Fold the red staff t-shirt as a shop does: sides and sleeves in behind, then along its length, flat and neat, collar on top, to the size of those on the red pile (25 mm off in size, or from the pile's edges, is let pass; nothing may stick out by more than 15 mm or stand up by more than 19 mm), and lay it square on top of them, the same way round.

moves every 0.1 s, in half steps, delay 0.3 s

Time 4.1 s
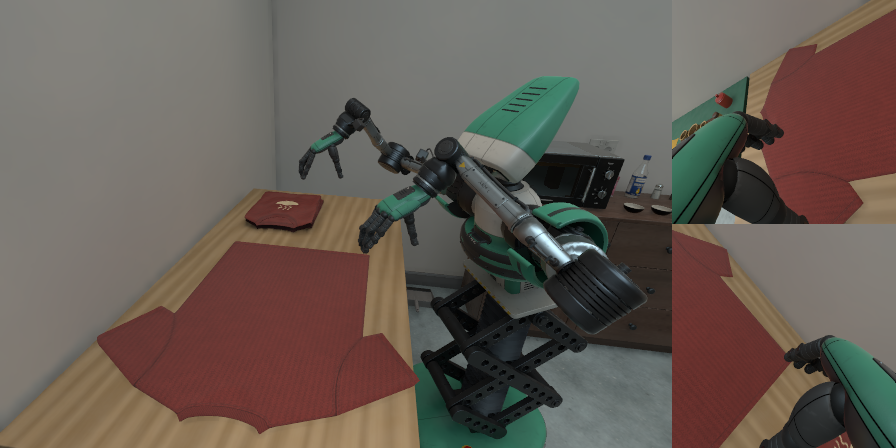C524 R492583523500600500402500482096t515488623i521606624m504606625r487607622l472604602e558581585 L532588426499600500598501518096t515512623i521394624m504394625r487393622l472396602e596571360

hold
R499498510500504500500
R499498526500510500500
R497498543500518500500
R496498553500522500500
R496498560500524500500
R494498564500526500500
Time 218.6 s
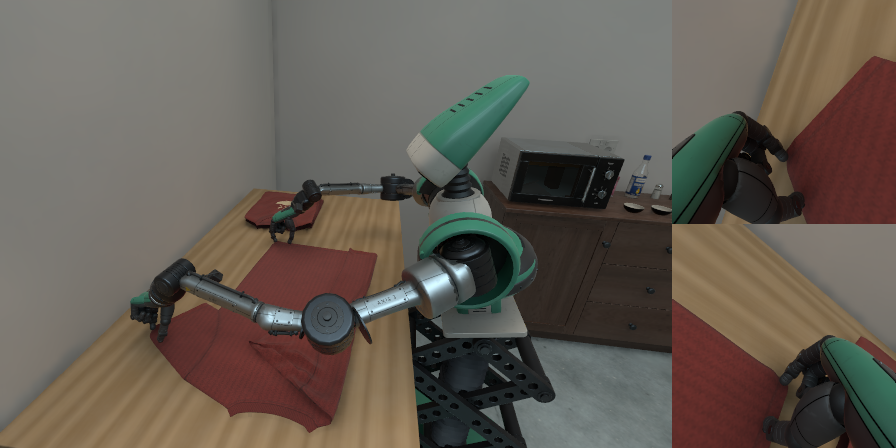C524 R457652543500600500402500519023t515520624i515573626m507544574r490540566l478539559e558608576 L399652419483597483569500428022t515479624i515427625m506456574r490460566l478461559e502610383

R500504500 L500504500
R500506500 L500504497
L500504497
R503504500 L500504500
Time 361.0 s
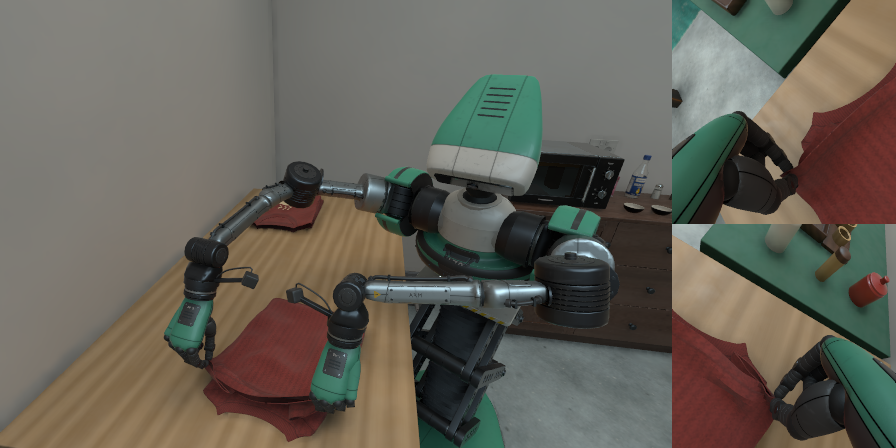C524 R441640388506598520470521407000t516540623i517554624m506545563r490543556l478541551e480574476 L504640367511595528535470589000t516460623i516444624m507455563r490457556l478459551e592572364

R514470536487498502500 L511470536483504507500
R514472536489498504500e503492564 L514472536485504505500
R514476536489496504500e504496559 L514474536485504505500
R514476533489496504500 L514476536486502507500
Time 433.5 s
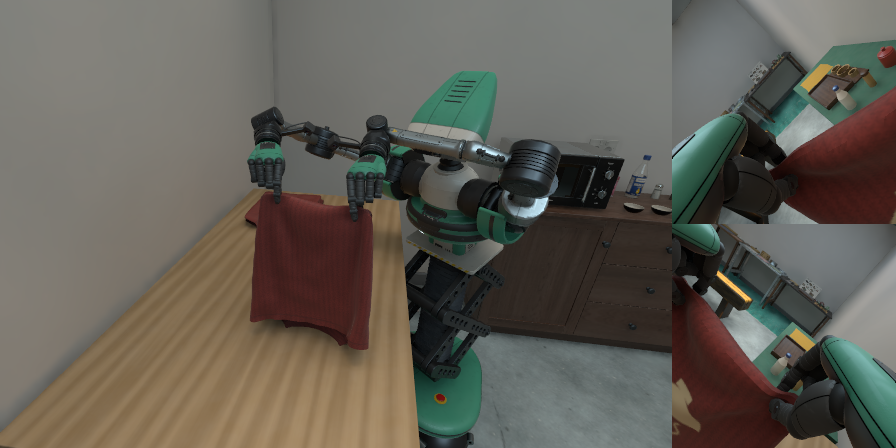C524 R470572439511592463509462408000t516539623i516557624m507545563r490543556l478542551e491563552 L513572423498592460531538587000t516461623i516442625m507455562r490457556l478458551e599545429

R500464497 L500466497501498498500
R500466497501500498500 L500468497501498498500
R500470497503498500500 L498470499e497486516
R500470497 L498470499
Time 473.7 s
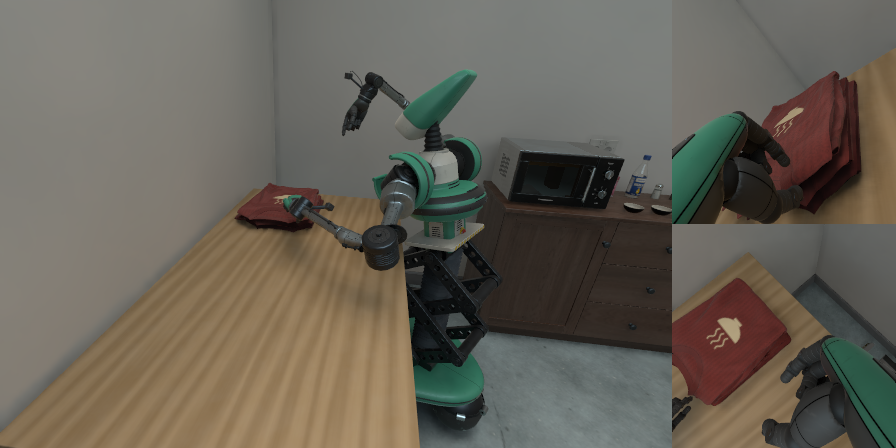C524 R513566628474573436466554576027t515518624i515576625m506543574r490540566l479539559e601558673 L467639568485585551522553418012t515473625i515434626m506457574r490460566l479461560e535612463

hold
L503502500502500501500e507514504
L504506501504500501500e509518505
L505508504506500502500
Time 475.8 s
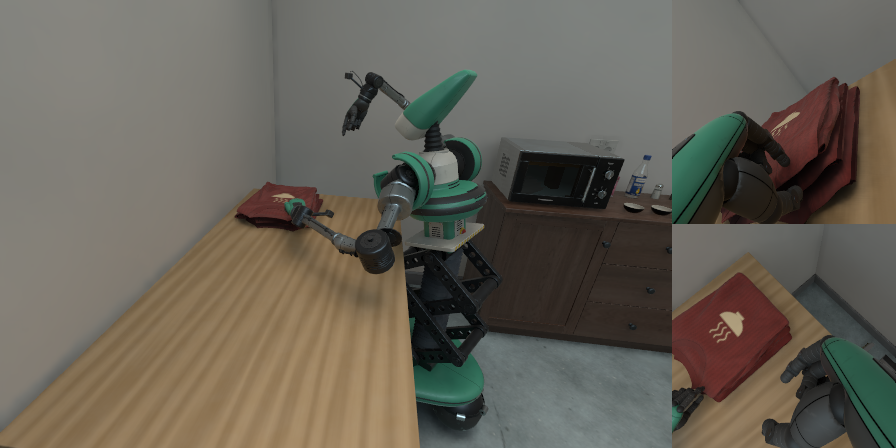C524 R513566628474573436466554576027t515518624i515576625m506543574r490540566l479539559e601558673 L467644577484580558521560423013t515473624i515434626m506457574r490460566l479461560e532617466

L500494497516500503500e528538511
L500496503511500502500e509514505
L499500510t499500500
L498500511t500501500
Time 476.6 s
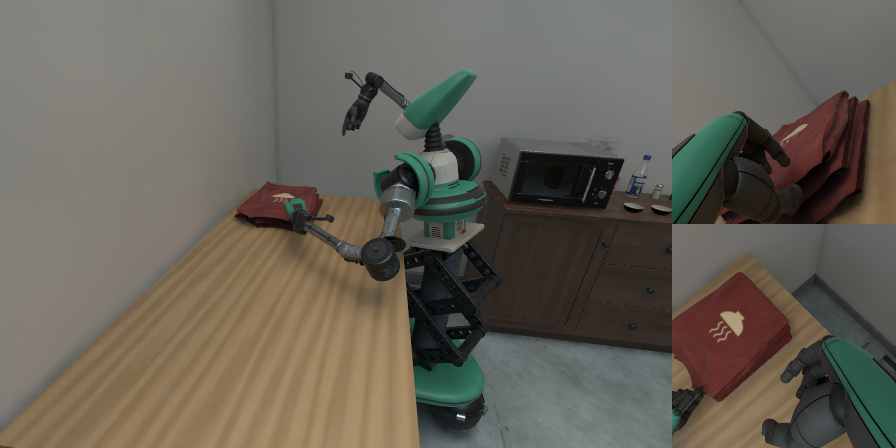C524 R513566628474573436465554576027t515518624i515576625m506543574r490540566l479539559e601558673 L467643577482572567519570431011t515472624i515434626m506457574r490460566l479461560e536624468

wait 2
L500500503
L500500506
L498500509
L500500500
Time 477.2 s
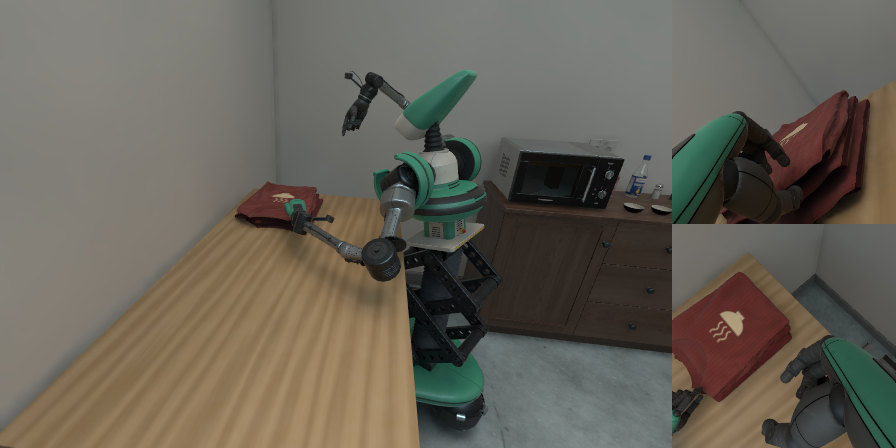C524 R513566628474573436466554576027t515518624i515576625m506543574r490540566l479539559e601558673 L467643576482572567519570431013t515473624i515434626m506457574r490460566l479461560e537624468

hold
hold
hold
hold
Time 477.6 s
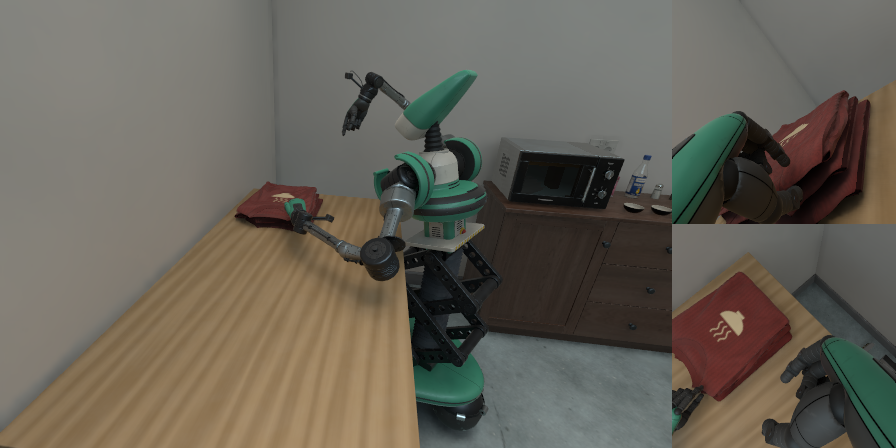C524 R513566628474573436465554576027t515518624i515576625m506543574r490540566l479539559e601558673 L467643577482572567519569431013t515473624i515434626m506457574r490460566l479461560e536624468

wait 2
L501496498
L504496498
L507494498
hold
L507496501
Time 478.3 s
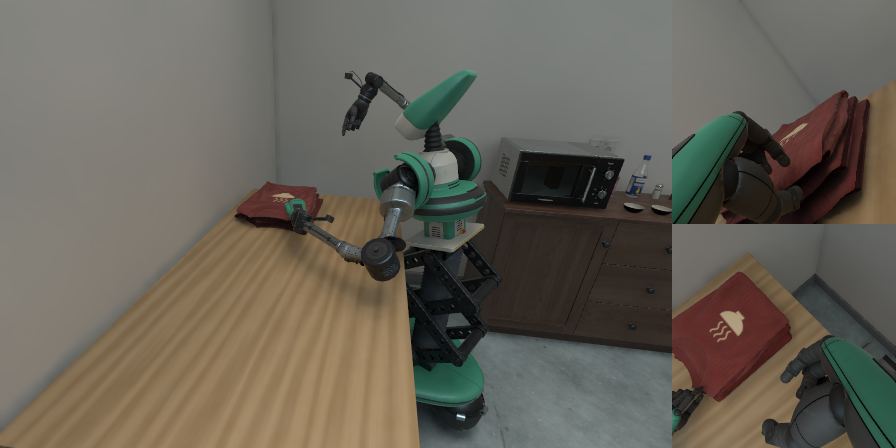C524 R513566628474573436466554576027t515518624i515576625m506543574r490540566l479539559e601558673 L467643577482572567519570431013t515473624i515434626m506457574r490460566l479461560e537624468

L510498504
L512498505
L510500506
L508500509
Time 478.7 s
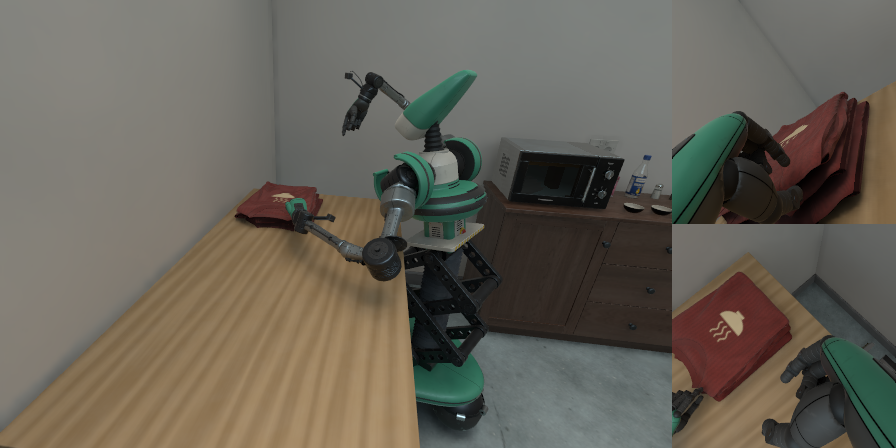C524 R513566628474573436466554576027t515518624i515576625m506543574r490540566l479539559e601558673 L468642577482572567519570431013t515473624i515434626m506457574r490460566l479461560e537624468

L502500510
L499500510
L496500510
L498498511
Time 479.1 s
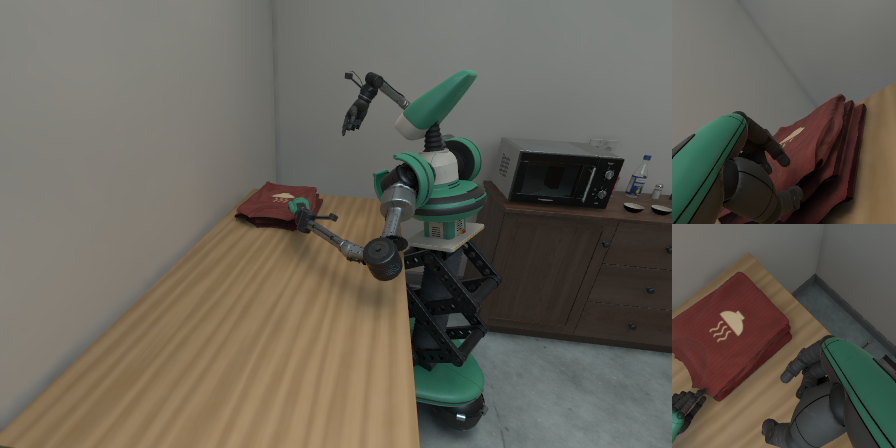C524 R513566628474573436466554576027t515518624i515576625m506543574r490540566l479539559e601558673 L470642578482572567519570431013t515473624i515434626m506457574r490460566l479461560e538623467

L498498511
L501500496
L501502493
hold
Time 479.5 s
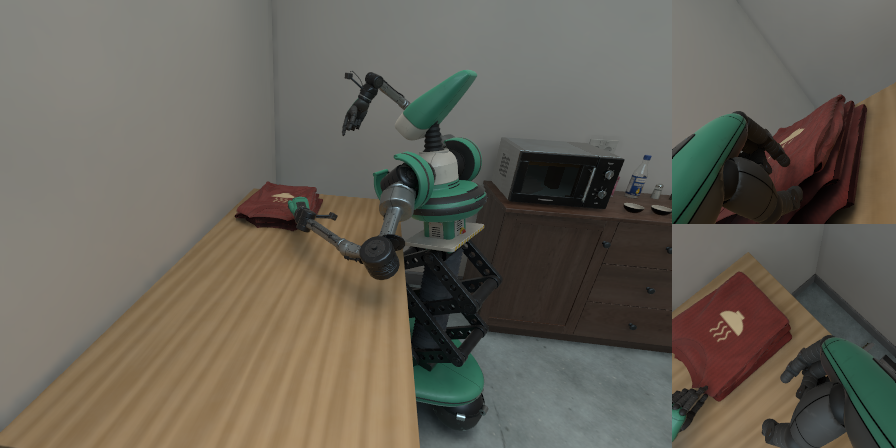C524 R513566628474573436466554576027t515518624i515576625m506543574r490540566l479539559e601558673 L470642580482572567519570431013t515473624i515434626m506457574r490460566l479461560e535623468

hold
hold
hold
L500500500497500500500
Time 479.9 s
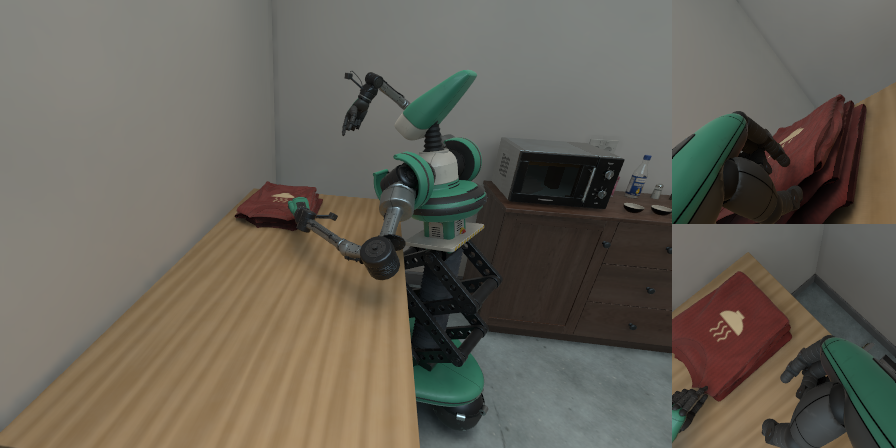C524 R513566628474573436466554576027t515518624i515576625m506543574r490540566l479539559e601558673 L470642580482572567519570431013t515473624i515434626m506457574r490460566l479461560e536623468

L499500502489500498500
L499500502480500496500
L499502504474500493500e442404484
L500502506473500492500
L501502508474500493500e445410502
L499500507474500493500
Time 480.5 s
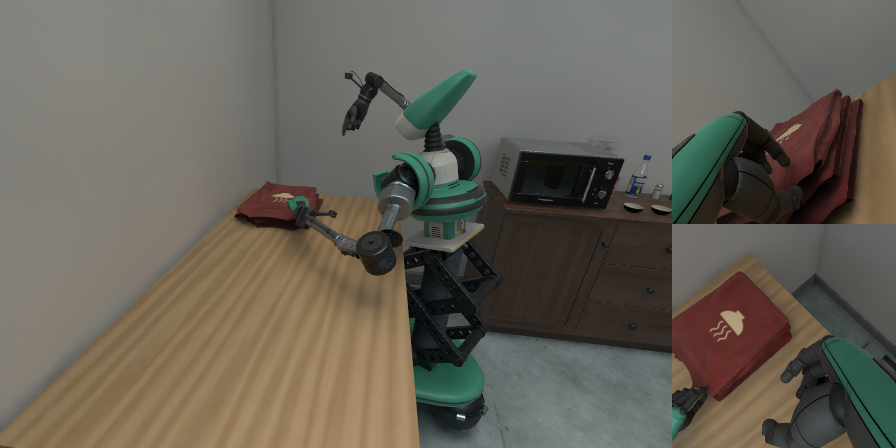C524 R513566628474573436466554576027t515518624i515576625m506543574r490540566l479539559e601558673 L470642580483577562520564426013t515473624i515434626m506457574r490460566l479461560e532616466

L499502507474500493500
L499502504474500493500
L499502504474498493500
L499500504476498495500
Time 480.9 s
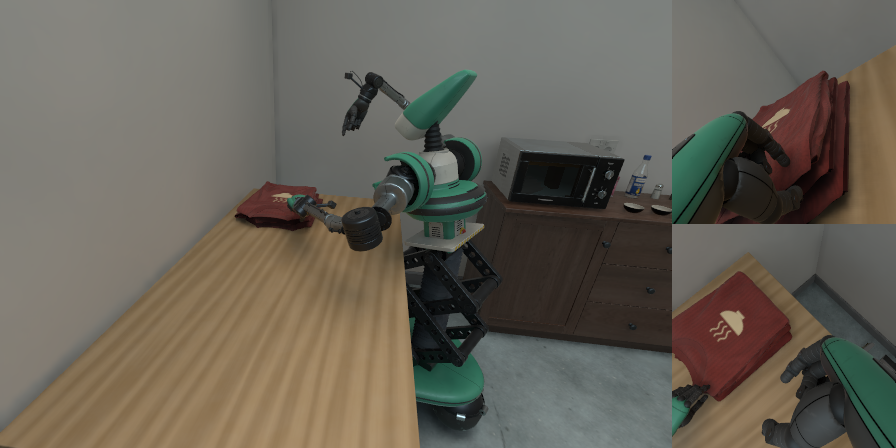C524 R513566628474573436466554576027t515518624i515576625m506543574r490540566l479539559e601558673 L470643581487587547523549416013t515473624i515434626m506457574r490460566l479461560e521598466

L497500503484500497500
L499500502493500499500
L500500500
hold
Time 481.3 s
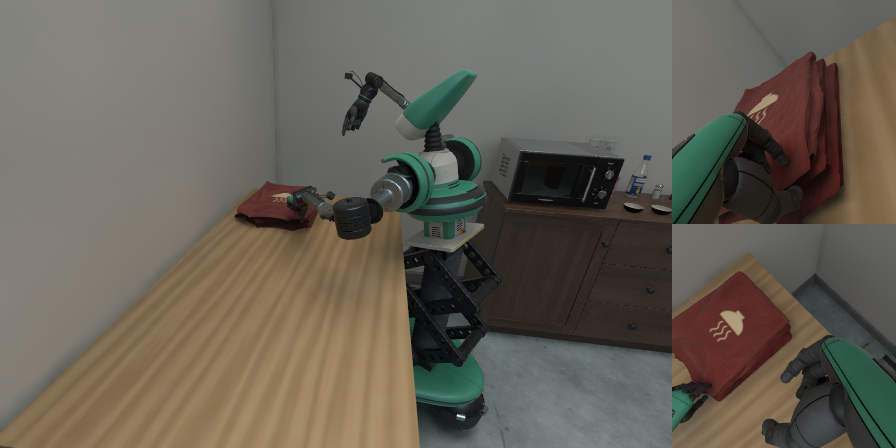C524 R513566628474573436466554576027t515518624i515576625m506543574r490540566l479539559e601558673 L470644581492595531525532409013t515473624i515434626m506457574r490460566l479461560e514593469

hold
hold
L503500500
L504500498i500499500
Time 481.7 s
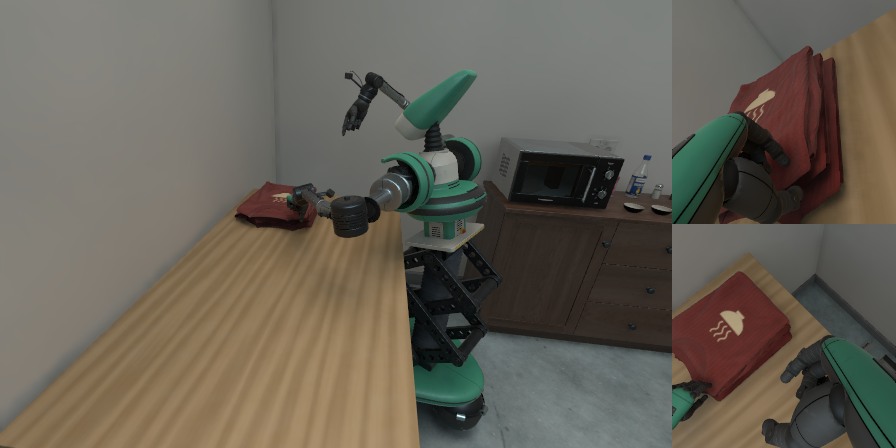C524 R513566628474573436466554576027t515518624i515576625m506543574r490540566l479539559e601558673 L470644581492596528525529408013t515473624i515434625m506457574r490460566l479461560e513593470

L507500498
L507500498
L506500500
L506500500
L507500501
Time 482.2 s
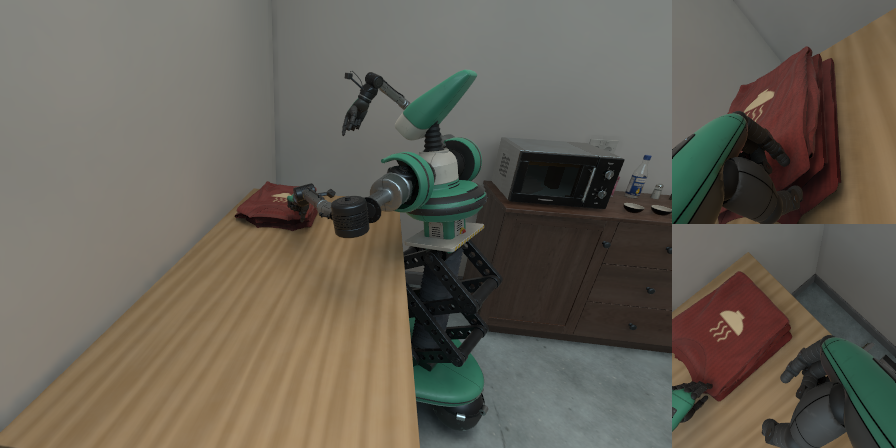C524 R513566628474573436466554576027t515518624i515576625m506543574r490540566l479539559e601558673 L471644581492596528525529408013t515473624i515433626m506457574r490460566l479461560e513593469

L508500499
L507500498i500501499
L506500500
L503500500
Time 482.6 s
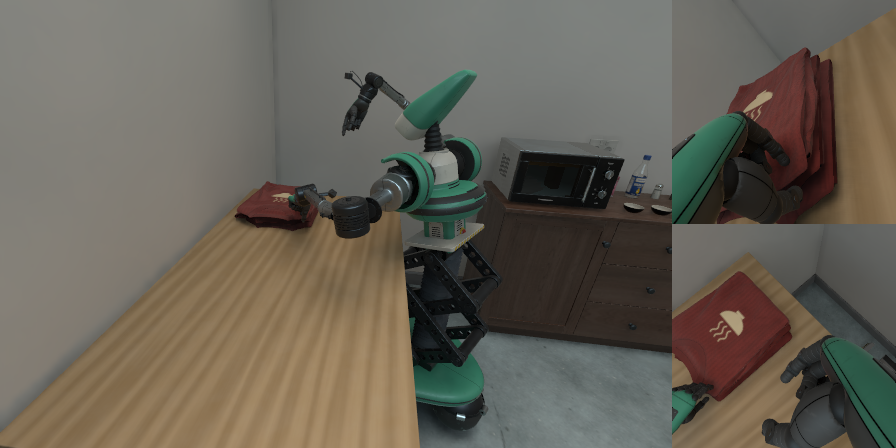C524 R513566628474573436466554576027t515518624i515576625m506543574r490540566l479539559e601558673 L472644581492596528525529408013t515473624i515433626m506457574r490460566l479461560e514593469

hold
hold
L501496498503500500500i500500501
L500494497506500502500
L500492497509500502500i500500501
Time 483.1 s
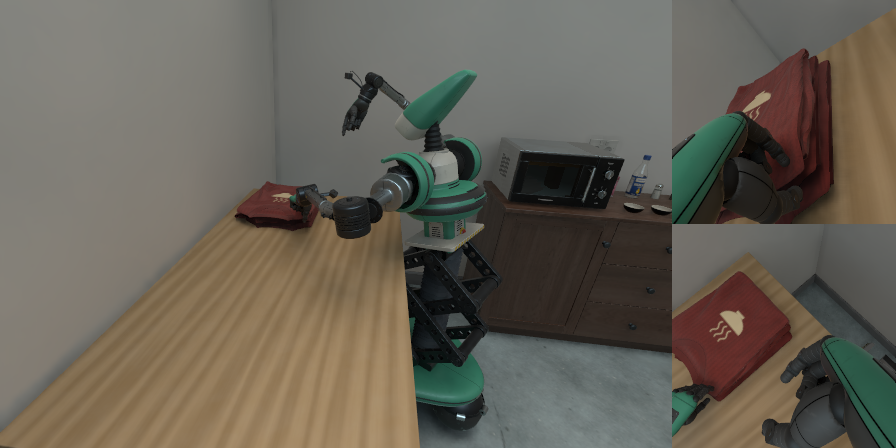C524 R513566628474573436466554576027t515518624i515576625m506543574r490540566l479539559e601558673 L473644581492596528525529408013t515473624i515434625m506457574r490460566l479461560e514593469

L500490494511500502500
L501492493513502503500
L499492492513502503500
L498494490516504503500
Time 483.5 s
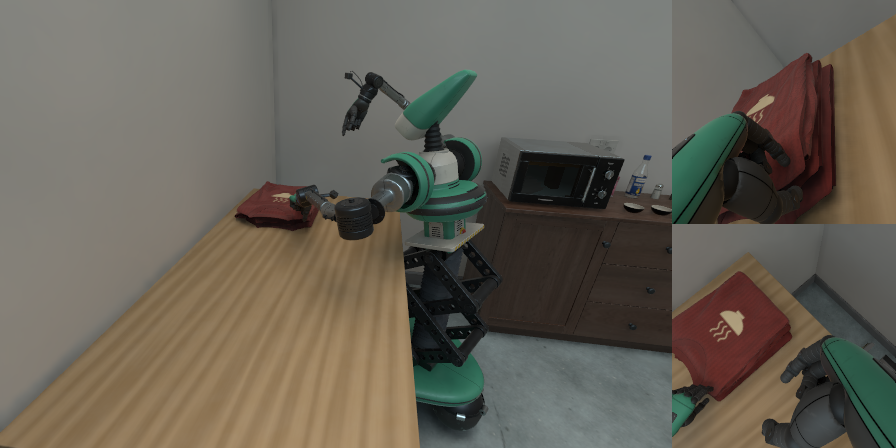C524 R513566628474573436466554576027t515518624i515576625m506543574r490540566l479539559e601558673 L472643581491594532525533409013t515473624i515434626m506457574r490460566l479461560e516594468

L495496488516504503500
L486498483516504503500
L479500479516506503500
L474500478516508503500
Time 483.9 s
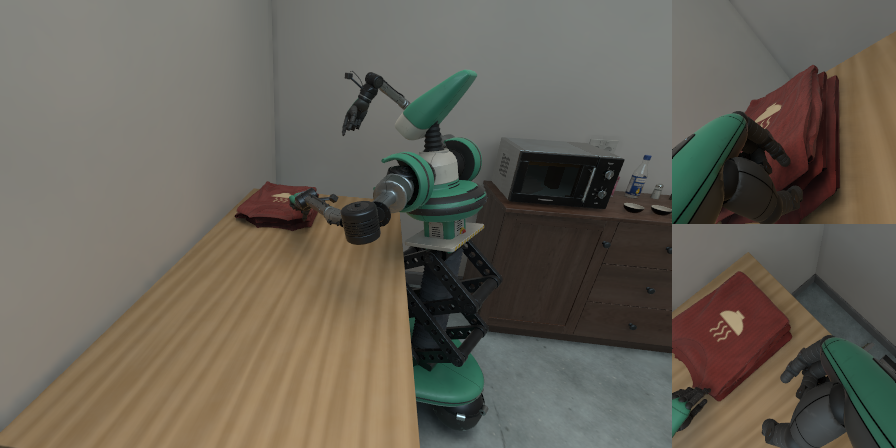C524 R513566628474573436466554576027t515518624i515576625m506543574r490540566l479539559e601558673 L472641579489590542522543412013t515473624i515434626m506457574r490460566l479461560e520595465

L470500479516508503500
L469500484511508502500
L470502489509508502500
L471506493506508502500
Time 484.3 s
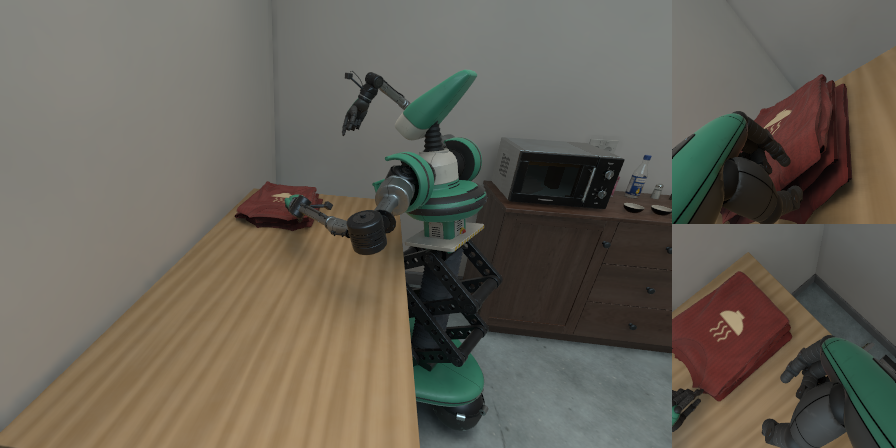C524 R513566628474573436466554576027t515518624i515576625m506543574r490540566l479539559e601558673 L468641575489585551518552417013t515473624i515434626m506457574r490460566l479461560e525602464

L471510496504506501500
L474512496504506501500
L477510499
L486506498
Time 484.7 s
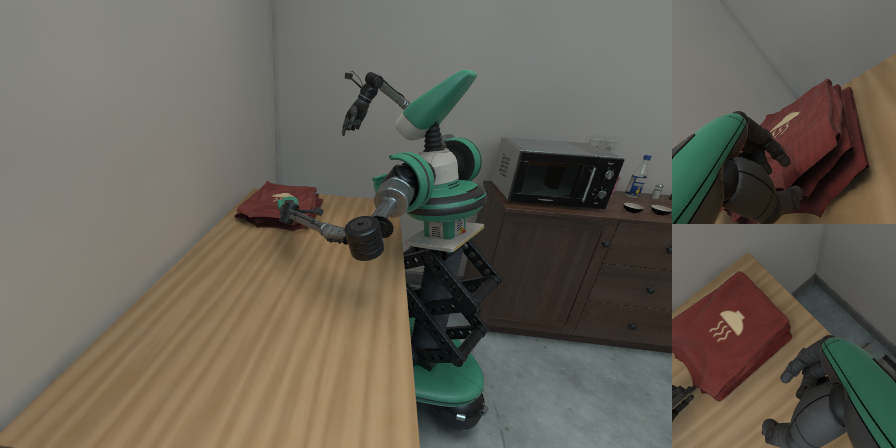C524 R513566628474573436466554576027t515518624i515576625m506543574r490540566l479539559e601558673 L462642573491582557512557419013t515473624i515434626m506457574r490460566l479461560e524607466

L494502500500500500500
L500500500
hold
hold
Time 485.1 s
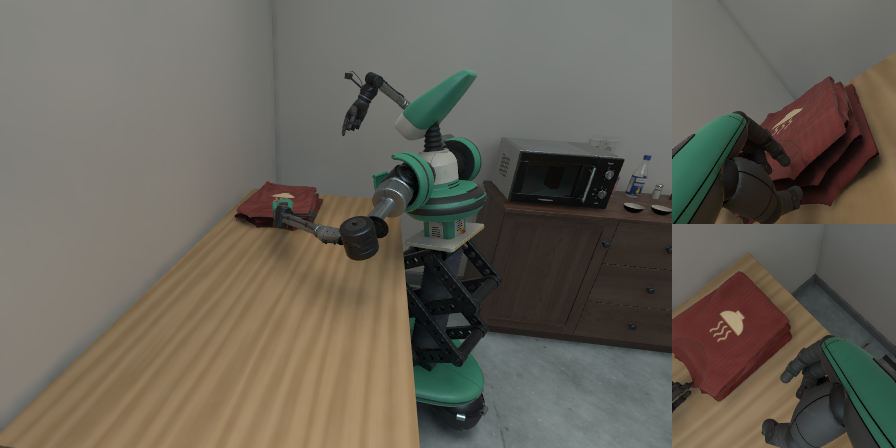C524 R513566628474573436466554576027t515518624i515576625m506543574r490540566l479539559e601558673 L458644573492581558510558420013t515473624i515434626m506457574r490460566l479461560e520608468

hold
L502500501
L500502506
L499504510
L498506511
L501506511
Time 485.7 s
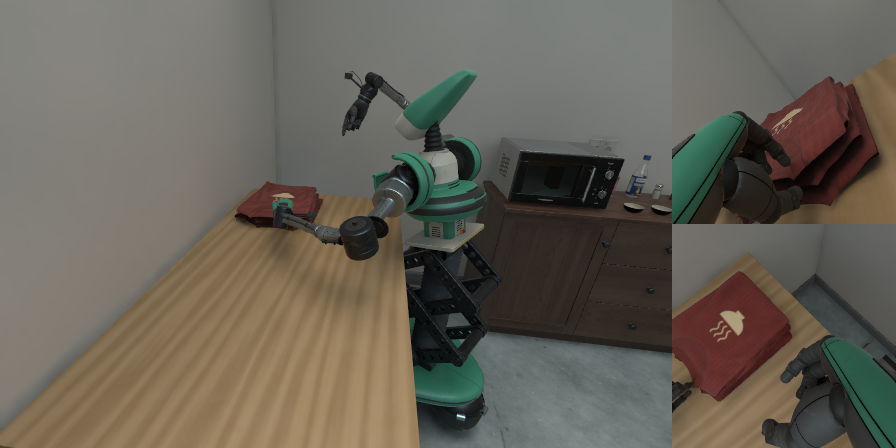C524 R513566628474573436466554576027t515518624i515576625m506543574r490540566l479539559e601558673 L458644573492581558510559420013t515473624i515434626m506457574r490460566l479461560e520608468

L501504511
L501502508
L499498507
L501500498t500499500
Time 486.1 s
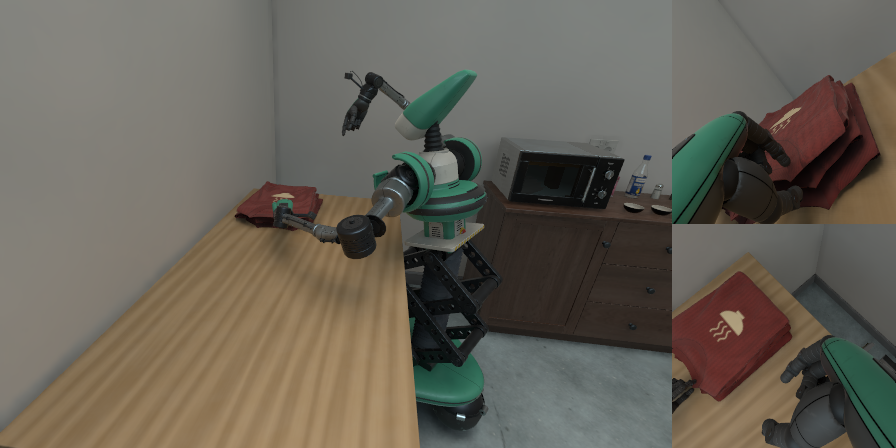C524 R513566628474573436466554576027t515518624i515576625m506543574r490540566l479539559e601558673 L458646575492581558510558420013t515473624i515434626m506457574r490460566l479461560e519608469

Lt500498500
hold
hold
hold
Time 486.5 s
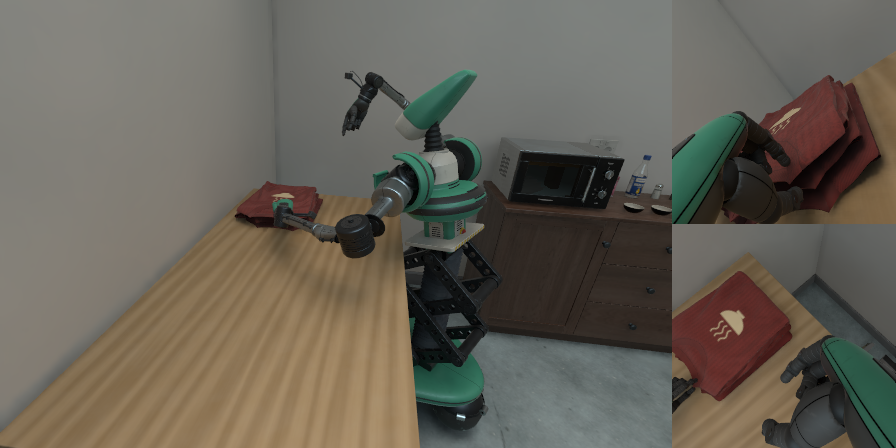C524 R513566628474573436466554576027t515518624i515576625m506543574r490540566l479539559e601558673 L458646576492581558510558420013t515474624i515434626m506457574r490460566l479461560e518607469

hold
L499500502
L499498502498500499500
L500496500496500499500
L500494500493500499500
L499492504491502498500
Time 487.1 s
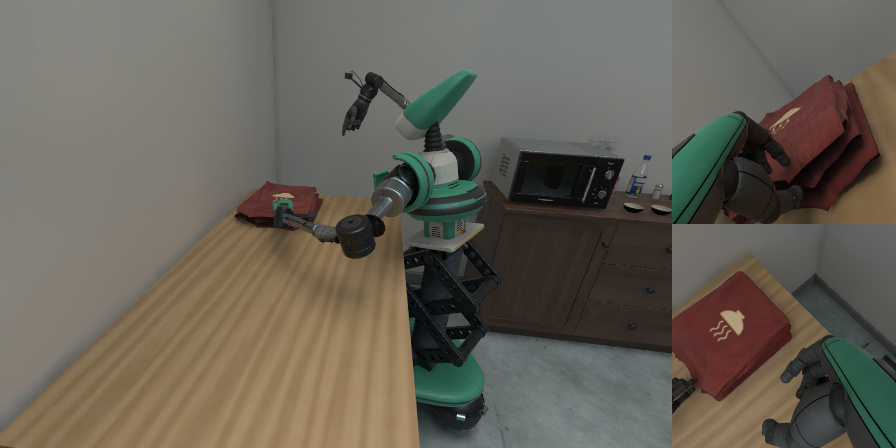C524 R513566628474573436466554576027t515518624i515576625m506543574r490540566l479539559e601558673 L458646576492581558510558420013t515473624i515434626m506457574r490460566l479461560e518607469

L499494507491502498500
L499494510490500499500
L499496510
L502496510494500500500
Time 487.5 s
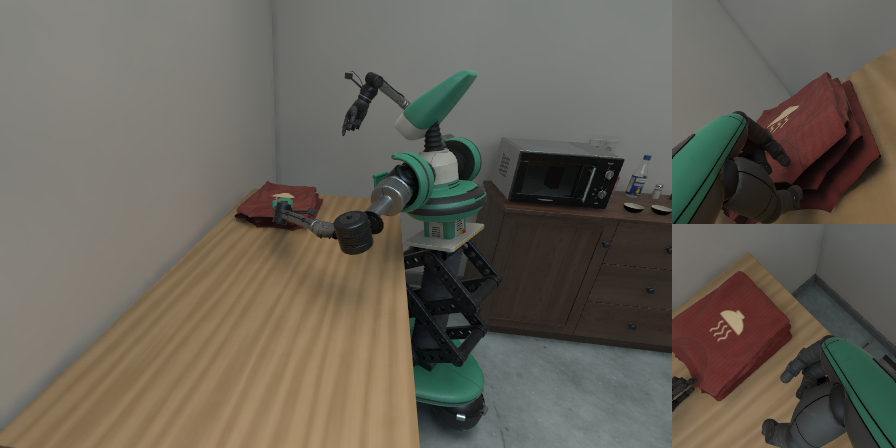C524 R513566628474573436466554576027t515518624i515576625m506543574r490540566l479539559e601558673 L458645576494584554511554417012t515473624i515434626m506457574r490460566l479461560e516605469

L501496508e489482504
L501500498500500500500t500499500e500500500
hold
hold
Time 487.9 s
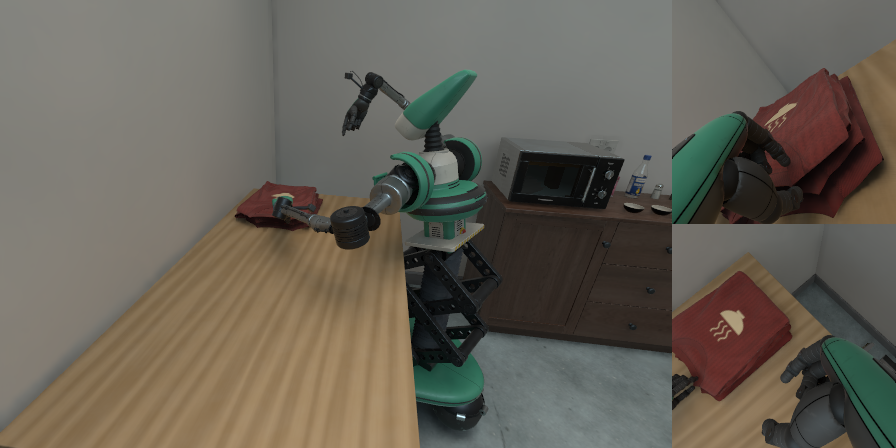C524 R513566628474573436466554576027t515518624i515576625m506543574r490540566l479539559e601558673 L457644578494586550511550414014t515474625i515434626m506457574r490460566l479461560e514601470

hold
hold
hold
L499498502490500499500
L499496504481498497500t500498500i500502500e485470505
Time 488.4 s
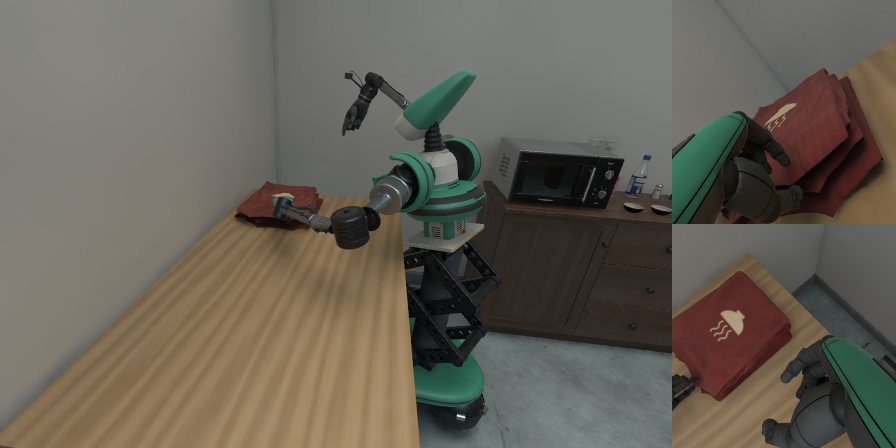C524 R513566628474573436466554576027t515518624i515576625m506543574r490540566l479539559e601558673 L457644577494586550511551414012t515473625i515434626m506457574r490460566l479461560e514601470

L500494506476498497500t500495499i500506499r500500499l500500499
L500494506473500498500t501491498i501510498m500500497r500500497l500500498
L500498506477500499500t501488497i502513496l501500497
L498498506486500498500m500500497r500500497
